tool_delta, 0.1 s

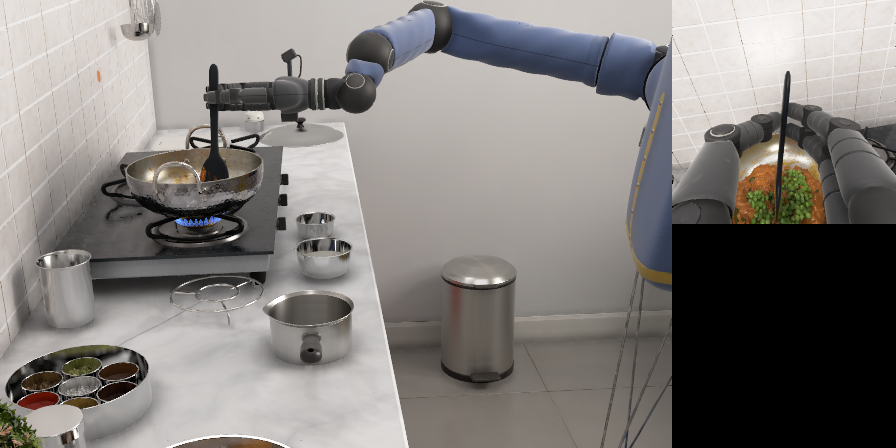R -237 320 1709, -100 0 4, 4 20 98, 1, tips 0 -13 176, 15 10 177, -15 10 178. Base. Camera 658, -1 32 95, 100 4 0

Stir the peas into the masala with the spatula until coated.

R506533505500500500499t500529484i500480491m500474487 B500500500
